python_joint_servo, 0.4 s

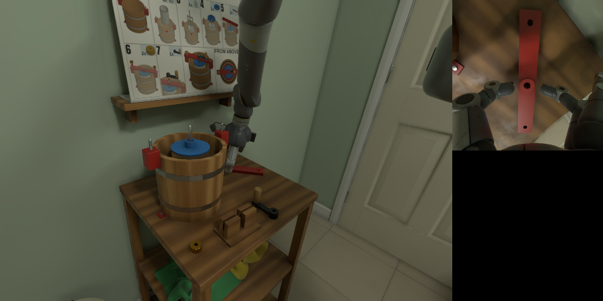R joints -26 83 -33 80 68 42 -20, 677 52 22, 13 10 -99, 76 -65 4, 46, tips 0 -36 158, 30 125 157, 0 33 160, -30 125 156. Torso joints 896. Base. Camera 56 491 438, 75 -51 -42, -54 -84 5
arm.servo_j([-0.449, 1.447, -0.580, 1.392, 1.187, 0.726, -0.344])
arm.gripper.move(0.046)
arm.move_thumb(0.000, -0.036, 0.158)
arm.move_index(0.030, 0.125, 0.157)
arm.move_middle(0.000, 0.033, 0.160)
arm.move_ring(-0.030, 0.125, 0.156)
torso.move(0.896)
base.move(0.000, 0.000, 0.000)

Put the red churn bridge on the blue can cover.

arm.servo_j([-0.438, 1.485, -0.569, 1.352, 1.197, 0.711, -0.335])
arm.gripper.move(0.047)
arm.move_index(0.030, 0.124, 0.157)
arm.move_middle(0.000, 0.034, 0.160)
arm.move_ring(-0.030, 0.126, 0.156)
